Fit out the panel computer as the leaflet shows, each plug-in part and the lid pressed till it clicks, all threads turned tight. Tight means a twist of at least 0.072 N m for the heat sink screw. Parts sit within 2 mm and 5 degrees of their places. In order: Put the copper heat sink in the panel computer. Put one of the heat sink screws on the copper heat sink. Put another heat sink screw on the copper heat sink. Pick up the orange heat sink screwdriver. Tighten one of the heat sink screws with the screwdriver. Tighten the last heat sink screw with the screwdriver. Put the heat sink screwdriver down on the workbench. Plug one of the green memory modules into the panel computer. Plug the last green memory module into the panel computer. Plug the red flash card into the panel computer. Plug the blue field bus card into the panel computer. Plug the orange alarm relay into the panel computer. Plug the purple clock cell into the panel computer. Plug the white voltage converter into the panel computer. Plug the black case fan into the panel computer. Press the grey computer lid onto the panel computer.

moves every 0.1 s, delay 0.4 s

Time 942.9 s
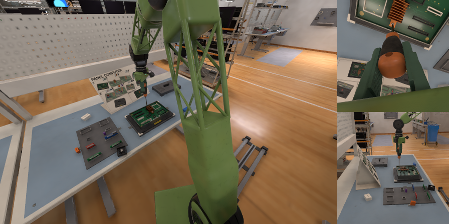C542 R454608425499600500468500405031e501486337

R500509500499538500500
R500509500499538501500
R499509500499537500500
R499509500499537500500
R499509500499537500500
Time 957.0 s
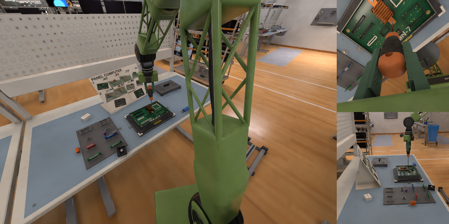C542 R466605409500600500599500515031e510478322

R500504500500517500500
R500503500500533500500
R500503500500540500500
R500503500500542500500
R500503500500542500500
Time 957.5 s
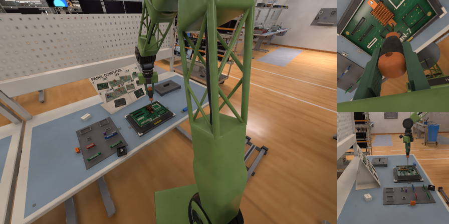C542 R466607410500600500599500514031e509479324

R500503500500542500500
R500503500500542501500
R500503500500542500500
R500503500500542500500
R500503500501542500500
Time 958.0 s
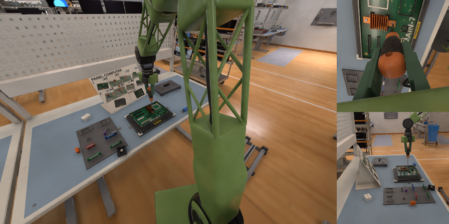C542 R466607410501600500585499447031e509479324

R500503500501542500500
R500503500500542500500
R500502500500542500500
R500502500501542500500
R500502500500542500500
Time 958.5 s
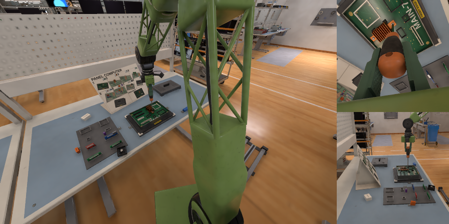C542 R467607410500600500523500403031e509479324

R500502500500542500500
R500502500500542500500
R500502500501542500500
R500502500501542500500
R500502500500542500500
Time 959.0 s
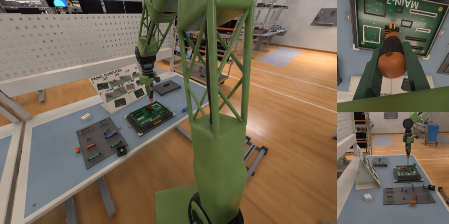C542 R467607410500600500448500414031e510479324

R500502500500542500500
R500502500500542500500
R500502500500542499500
R500502500500542499500
R500502500500542500500
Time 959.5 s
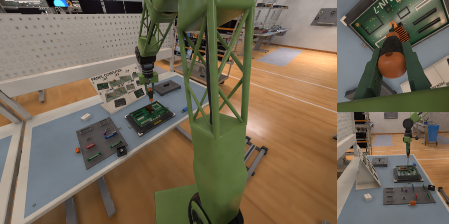C542 R466607410500600500403500475031e510479324

R500502500500541500500
R500502500500541500500
R500502500500542500500
R500502500500542500500
R500502500500542499500
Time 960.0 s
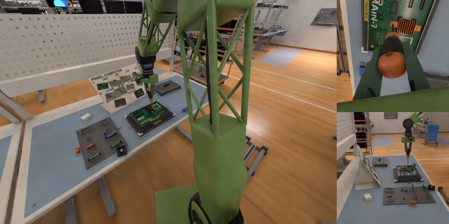C542 R466607410500600500414500551031e509479324

R500502500500542500500
R500502500500542500500
R500503500500542500500
R500503500500542500500
R500503500500542500500
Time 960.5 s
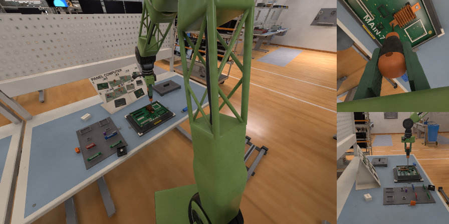C542 R466607410500600500473500596031e509479324

R500503500500542500500
R500503500500531500500
R500503500500514500500
hold
hold
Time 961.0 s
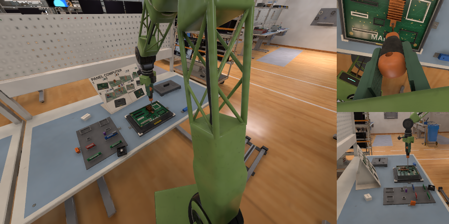C542 R466607410500600500549500587031e509479324

R500502500
R500499500
R500497500500498500500
R500496499500483500500
R500498499500467500500
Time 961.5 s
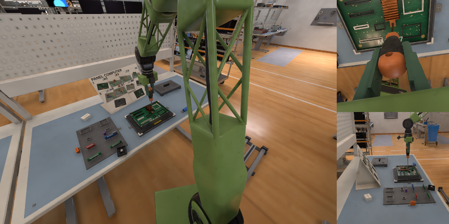C542 R466607410500600500571500571031e509479324

R500499500500460500500
R500500500500460500500
R500500500500460500500
R500500500500459500500
R500500500500459500500
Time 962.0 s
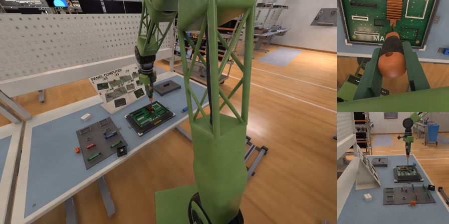C542 R466606410500600500545500590031e510479324

R500500499499459500500
R500500499499459500500
R500500500500459500500
R500499500500459500500
R500499500500459500500
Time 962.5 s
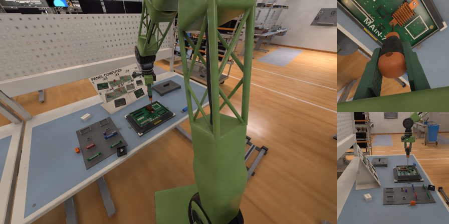C542 R466606410500600500470500595031e510479324

R500500500500459500500
R501500500500459500500
R501500500500459500500
R500500500500459500500
R500500500500459500500
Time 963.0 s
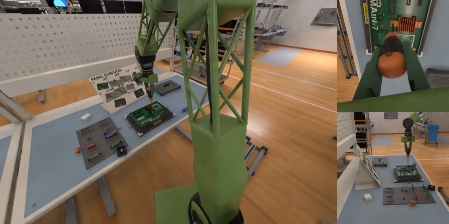C542 R466606409500600500412500548031e510479324

R500500500500459500500
R500500500500459500500
R500500500500459500500
R500500500499459500500
R501499500500459500500
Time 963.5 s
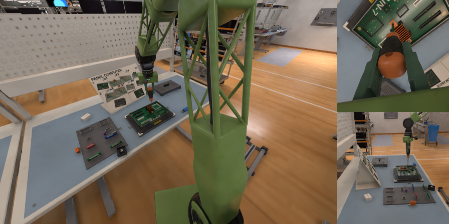C542 R466606410500600500404500473031e510479324

R500500501500459500500
R500499500500459500500
R500500500500459500500
R500499500500459500500
R500500501500459500500
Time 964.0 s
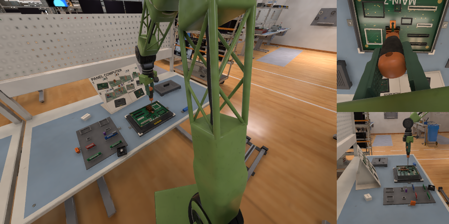C542 R467606410500600500450500414031e510479324

R500501501500459500500
R500500500500459500500
R500499500500459500500
R500500500500464500500
R500503500500480500500
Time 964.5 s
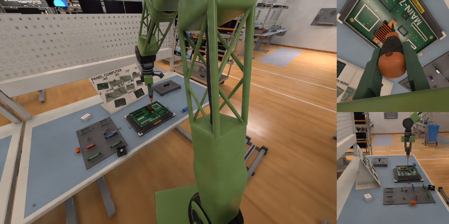C542 R467606410500600500524500403031e510479324

R500506500500499500500
R500504500500519500500
R500503500501534500500
R500503500500541500500
R500503500500542500500
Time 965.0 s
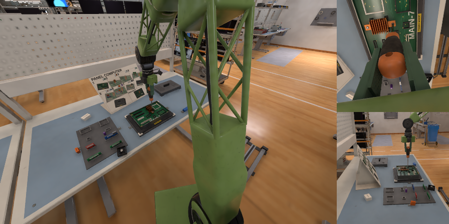C542 R467607410500600500572499430031e510479324

R500503500500542500500
R500503500501542500500
R500503500501542500500
R500503500500542500500
R500503500500542500500
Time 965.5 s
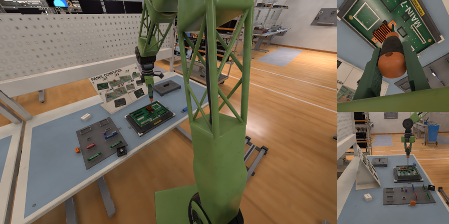C542 R467607410500600499516499401031e509479325

R500503500501542500500
R500503500501542500500
R500503500500542500500
R500503500500543500500
R500503500500543500500
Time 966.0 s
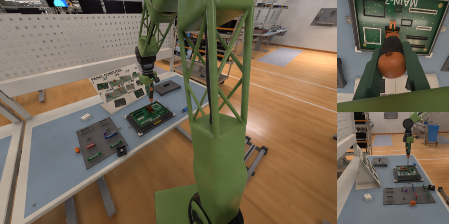C542 R467607410500600500443500418031e509479324

R500503500500542500500
R500503500500542500500
R500503500500542500500
R500503500500542500500
R500503500500542500500
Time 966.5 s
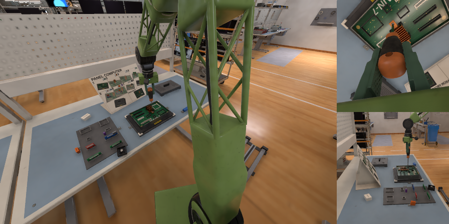C542 R466607410500600500402500482031e509479324

R500503500500542499500
R500503500500542499500
R500503500500542500500
R500503500500542500500
R500503500500542500500
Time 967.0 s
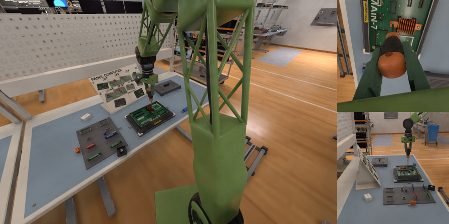C542 R466607410500600500417500555031e510479324

R500503500500542500500
R500503500500542500500
R500503500500542500500
R500503500500542500500
R500503500500542500500
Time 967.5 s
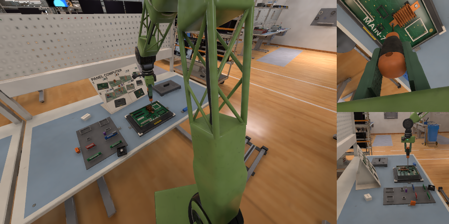C542 R466607410500600500478500598031e509479324

R500503500500542500500
R500503500500535500500
R500503500500519500500
hold
hold
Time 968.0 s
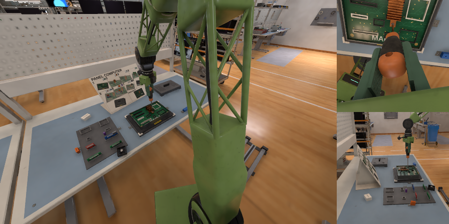C542 R466607410500600500552500585031e509479324

R500500500
R500497500500497500500
R500497499500483500500
R500498499500468500500
R500500500500461500500
R500500500500459500500
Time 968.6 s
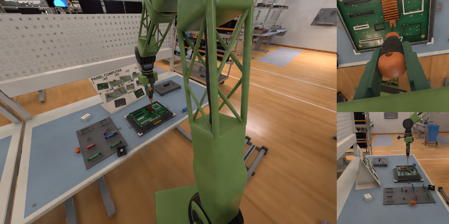C542 R466607410500600500571500570031e509479324

R500499500499459500500
R500499500499459500500
R500500500500459500500
R500500499500459500500
R500500500500459500500
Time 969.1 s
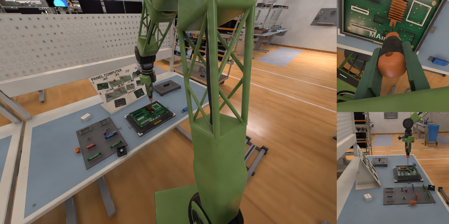C542 R466607410500600500523500597031e510479324

R500500500500459500500
R500500500500459500500
R500500500500459500500
R501500500500459500500
R501500499500459500500
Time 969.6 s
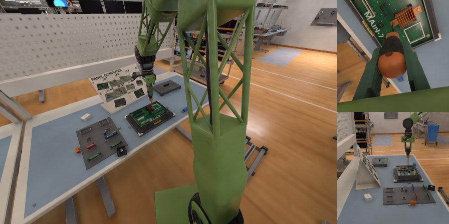C542 R466606410500600500449500586031e509479324

R500499500500459500500
R500500500499459500500
R500500500499459500500
R500500500500459500500
R500500500500459500500
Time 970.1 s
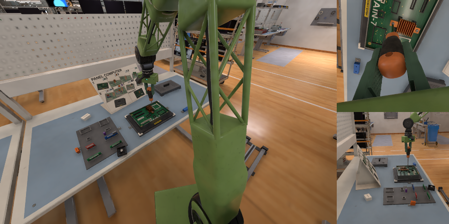C542 R466606409500600500403500526031e510479324

R500500500500459500500
R500500501500459500500
R501499500500459500500
R501499500500459500500
R500500500500459500500
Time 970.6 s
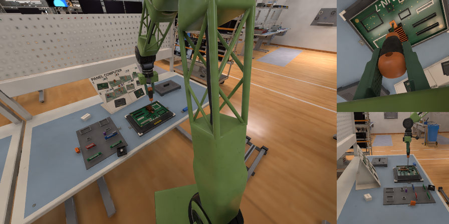C542 R466606409500600500413500451031e510479324

R500500500500459500500
R500500500500459500500
R500499500500459500500
R499500501500459500500
R500500501500459500500
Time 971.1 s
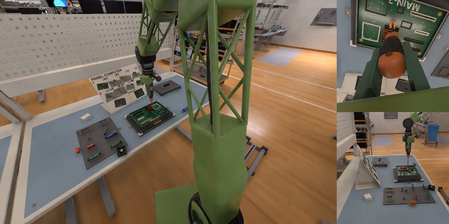C542 R467606410500600500471500404031e510479324

R500500500500459500500
R500501500500464500500
R500504500500480500500
R500505500500499500500
R500504500500520501500
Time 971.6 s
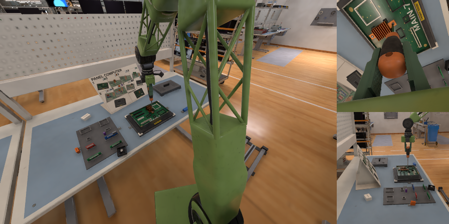C542 R467607410500600500546500411031e510479324

R500503500500535500500
R500503500500541500500
R500503500500542500500
R500503500500542500500
R500503500500542500500
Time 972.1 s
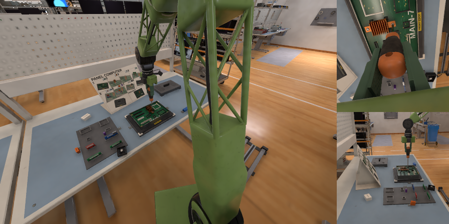C542 R467607410500600500563500423031e509479325

R500503500501542500500
R500503500501542500500
R500503500500542500500
R500503500500542500500
R500503500501542500500
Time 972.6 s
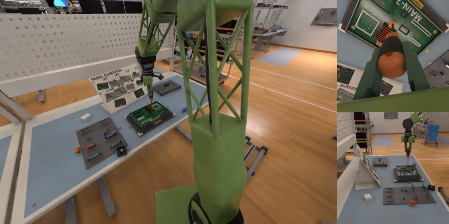C542 R467607410500600499493499400031e509479325

R500503500501542500500
R500503500500543500500
R500503500500543500500
R500503500500542499500
R500503500500542500500
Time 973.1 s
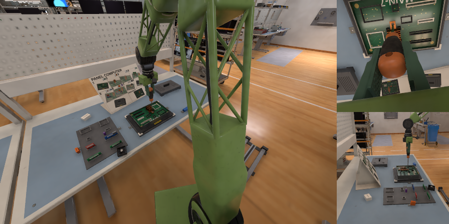C542 R467607410500600500426500433031e510479324

R500503500500542500500
R500503500500542499500
R500503500500542499500
R500503500500542500500
R500503500500542500500
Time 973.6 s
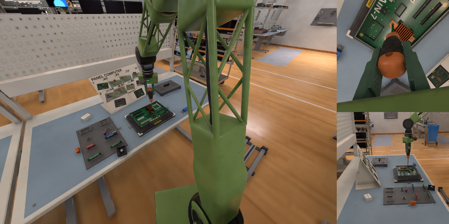C542 R466607409500600500400500504031e510479324

R500504500500542499500
R500504500500542499500
R501504500500542500500
R500504500500543500500
R500504500500543500500
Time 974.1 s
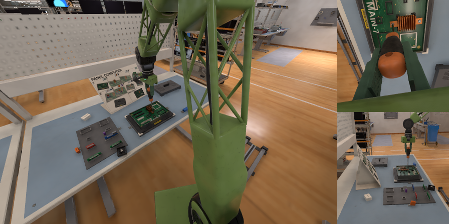C542 R466607410500600500431500572031e509479324

R500504500500542499500
R500504500499542500500
R500504500499542500500
R501504500500542500500
R500504500500534500500
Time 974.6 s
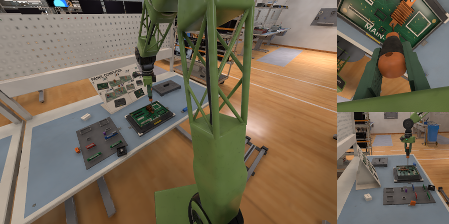C542 R466607410500600501501499600031e509479324

R500504500499519500500
hold
hold
hold
R500500499
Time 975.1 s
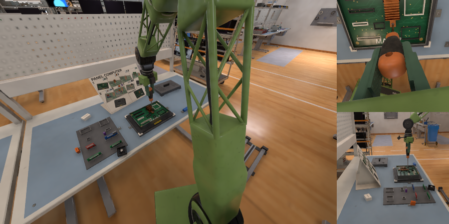C542 R466607410500600501567500574031e509479324

R500498499500498500500
R500497499500483500500
R500498500500468500500
R500500500499461500500
R500500500500459500500
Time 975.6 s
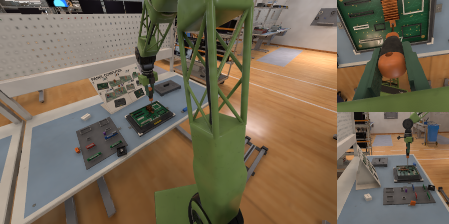C542 R466607410500600500571500570031e509479324

R500500500500459500500
R500499499500459500500
R500500500500459500500
R500500499500459500500
R500500500500459500500
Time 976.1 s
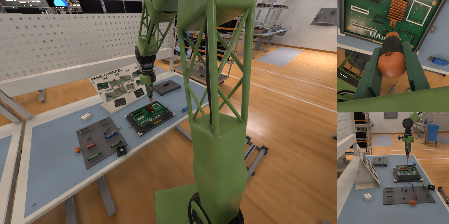C542 R466607410500600500523500597031e510479324

R500500500500459500500
R500499500500459500500
R500500500500459500500
R500500500500459500500
R501500500500459500500
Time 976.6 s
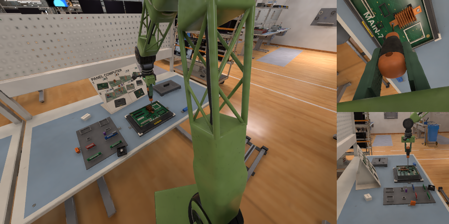C542 R466607409500600500449500586031e510479324

R501500500500459500500
R500500500500459500500
R500500500500459500500
R500500500500459499500
R500499500500459500500
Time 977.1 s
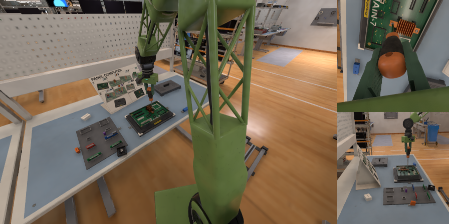C542 R466607410500600500403500526031e510479324

R500500500500459500500
R501500500500459500500
R500500500500459500500
R500500500500459500500
R500499500500459500500
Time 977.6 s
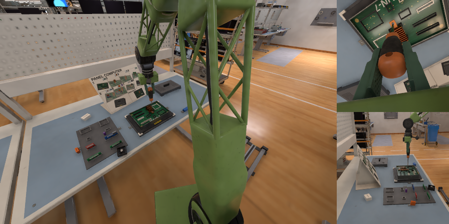C542 R466607410500600500413500451031e510479324

R500499500500459500500
R500500500500459500500
R500500500500459500500
R500500501500459500500
R500500501500459500500
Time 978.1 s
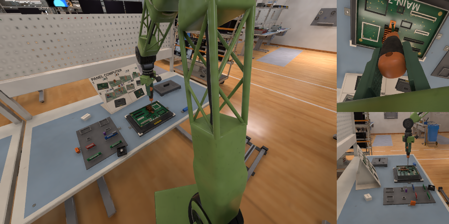C542 R467607410500600500471500404031e510479324

R500500500500459500500
R500500500500464500500
R500503500500479500500
R500506500500499500500
R499504500500520500500
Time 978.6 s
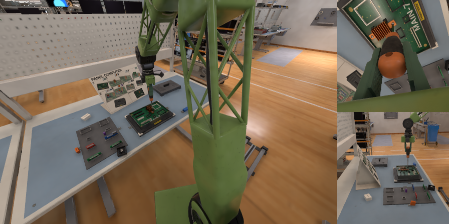C542 R467607410500600500546500411031e510479324

R500504500500535500500
R500504500500541500500
R500504500501542500500
R500504500500542500500
R500504500500542500500
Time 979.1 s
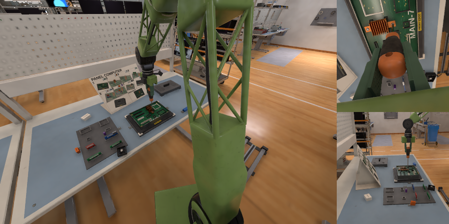C542 R466608410500600500564500423031e509479325

R500504500500542500500
R500504500501542500500
R500504500500542500500
R500504500500543500500
R500504500500543500500
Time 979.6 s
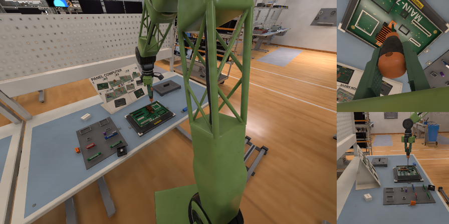C542 R467608410500600500493500400031e509479325

R500504500501542500500
R500504500500542500500
R500504500500542500500
R500504500500542500500
R500504500500542499500
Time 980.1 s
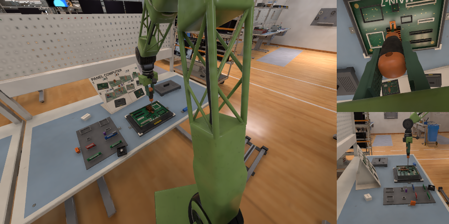C542 R467608410500600500425500434031e509479325

R500504500500542499500
R500504500500542500500
R500504500500543500500
R500504500500543499500
R500504500500542499500
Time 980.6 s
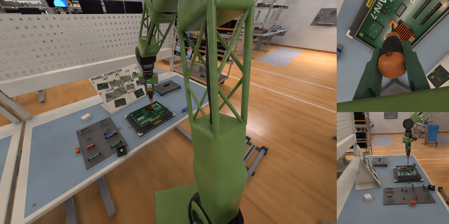C542 R466608410500600500400500504031e509479324

R500504500500542500500
R500504500500542500500
R500504500500542500500
R500504500499542500500
R500504500499542500500
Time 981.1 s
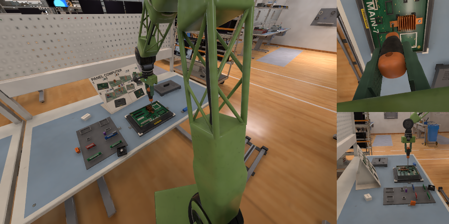C542 R466608410500600500431500572031e509479324

R500504500500542500500
R500504500500543500500
R500504500500543500500
R500504500499542500500
R500504500500534500500
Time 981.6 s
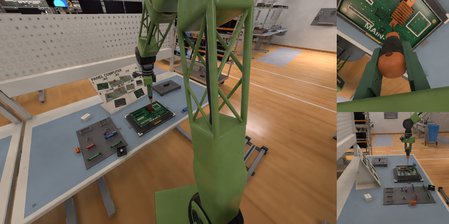C542 R466608410500600500501500600031e509479324

R500504500500518500500
R500504500500506500500
hold
hold
R500501500
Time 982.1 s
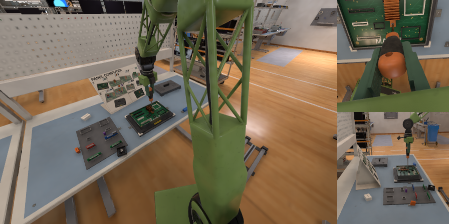C542 R466608410500600500567500574031e509479324

R500498500500498500500
R500498500500484500500
R500498499500468500500
R500499500500460500500
R500500500500459500500
R500500500500459500500
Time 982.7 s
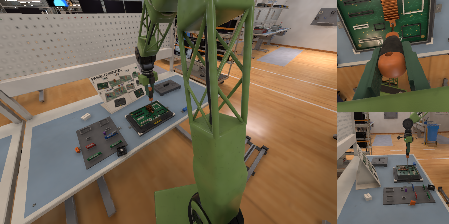C542 R466607410500600500570500572031e509479324

R500500499499459500500
R500500499500459500500
R500500500500459500500
R500499500500459500500
R500500500500459500500
